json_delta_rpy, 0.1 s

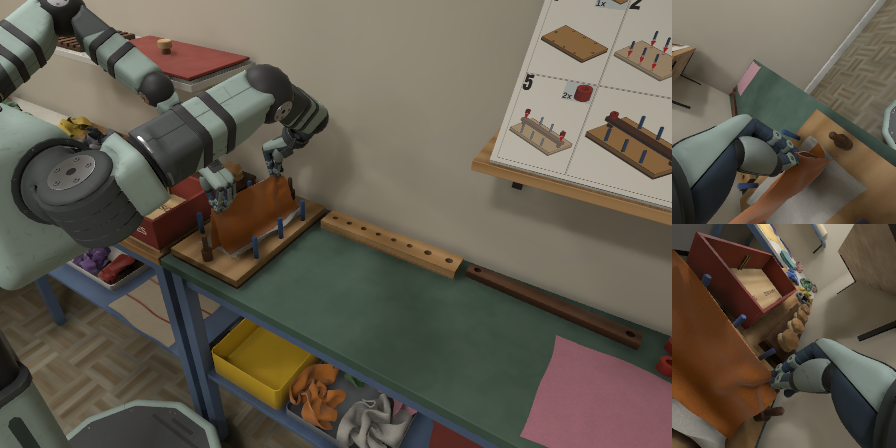R 590 -72 131, 1 7 -100, 1 100 7, 0, tips 12 36 105, 18 45 106, 2 41 105, -11 38 102. L 389 -75 137, 0 6 -100, 1 100 6, 0, tips 13 -34 105, 19 -41 105, 4 -40 107, -11 -39 102. Base. Camera -174 -743 694, 69 44 -58, 55 -84 2

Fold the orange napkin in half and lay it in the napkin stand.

{"right": {"position": {"x": -0.2, "y": -4.2, "z": 5.3}, "rotation": {"roll": -0.4, "pitch": 0.2, "yaw": 0.0}, "grip": 0.01}, "left": {"position": {"x": 0.4, "y": -4.7, "z": 5.5}, "rotation": {"roll": -0.4, "pitch": 0.3, "yaw": 0.1}}}
